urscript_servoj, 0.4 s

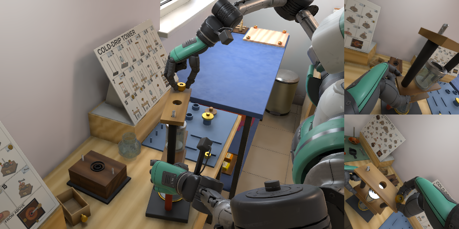R joints 136 38 -105 113 95 -63 51, 451 -21 1157, 0 0 -100, 90 44 0, 16, tips 13 31 124, 24 63 125, 6 61 124, -10 42 57, -22 42 51. L joints -30 120 5 141 149 31 17, 419 117 983, 21 -82 -53, -97 -25 0, 35, tips 15 -12 124, 15 -78 125, 6 -45 62, -10 -43 56, -22 -42 51. Torso joints 268. Base. Camera 186 704 1565, 31 -78 -55, -92 -40 4
servoj([2.3798, 0.6719, -1.8326, 1.9771, 1.6653, -1.1027, 0.8865]) # right
rq_move(214) # right
set_thumb([0.013, 0.031, 0.124]) # right
set_index([0.024, 0.063, 0.125]) # right
set_middle([0.006, 0.061, 0.124]) # right
set_ring([-0.010, 0.042, 0.057]) # right
set_little([-0.022, 0.042, 0.051]) # right
servoj([-0.5303, 2.0920, 0.0859, 2.4596, 2.6000, 0.5386, 0.2880]) # left
rq_move(163) # left
set_thumb([0.015, -0.012, 0.124]) # left
set_index([0.015, -0.078, 0.125]) # left
set_middle([0.006, -0.045, 0.062]) # left
set_ring([-0.010, -0.043, 0.056]) # left
set_little([-0.022, -0.042, 0.051]) # left
set_torso([0.268])
set_base([0.000, 0.000, 0.0000])

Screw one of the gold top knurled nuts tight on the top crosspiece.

servoj([2.4985, 0.4321, -1.9110, 1.9120, 1.6390, -1.3965, 1.6020]) # right
rq_move(253) # right
set_thumb([0.019, 0.047, 0.119]) # right
set_index([0.022, 0.055, 0.122]) # right
set_middle([0.006, 0.054, 0.122]) # right
set_ring([-0.010, 0.043, 0.056]) # right
set_little([-0.021, 0.042, 0.051]) # right
servoj([-0.5398, 2.0916, 0.0911, 2.4560, 2.5972, 0.5395, 0.2886]) # left
rq_move(203) # left
set_thumb([0.016, -0.045, 0.117]) # left
set_index([0.018, -0.046, 0.117]) # left
